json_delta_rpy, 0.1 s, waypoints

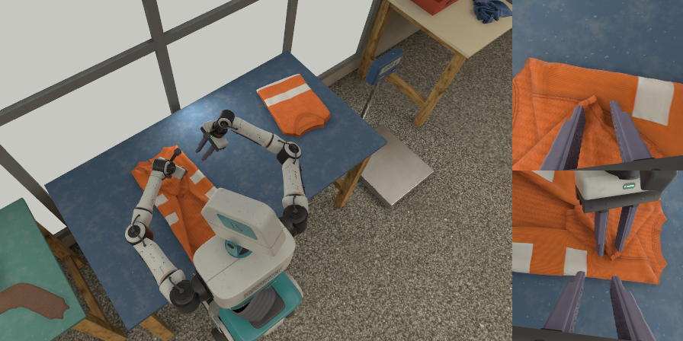R 587 -151 146, 18 44 -88, 98 2 21, 36. L 633 -55 34, 26 -39 -88, -90 -43 -7, 36. Base. Camera -298 249 1684, 38 -31 -87, -60 -80 3

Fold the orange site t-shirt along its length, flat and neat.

{"right": {"position": {"x": 0.4, "y": -0.8, "z": -0.7}}, "left": {"position": {"x": 1.2, "y": 1.6, "z": 13.1}, "rotation": {"roll": 0.0, "pitch": 0.0, "yaw": -0.5}}, "base": {"forward": -0.4, "left": 0.0, "turn_left": 0.0}}
